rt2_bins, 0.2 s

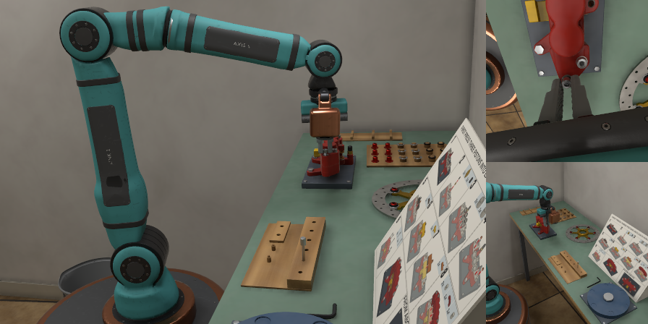R 571 65 104, -1 0 -100, 100 1 -1, 12. Camera 550 -1178 505, -15 94 -32, 99 12 -9

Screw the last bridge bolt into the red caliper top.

0 129 128 127 128 128 128 255
